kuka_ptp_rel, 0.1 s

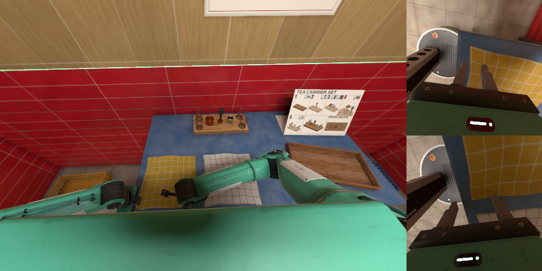R joints 46 11 -99 116 -137 94 17, 257 53 56, 0 1 -100, 100 0 0, 72. L joints 17 70 -70 136 38 -73 -21, 263 297 54, 1 -1 -100, 100 0 1, 30. Torso joints 829. Base. Camera 128 -1 752, 60 -3 -80, -4 -100 0

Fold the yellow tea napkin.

R: PTP_REL {A1 -0.28, A2 -0.11, A3 -0.37, A4 -1.36, A5 -0.39, A6 -1.03, A7 -0.62}
R: GRIP(32.4)
L: PTP_REL {A1 -0.57, A2 -0.41, A3 -0.34, A4 -1.36, A5 -0.74, A6 1.07, A7 -0.34}
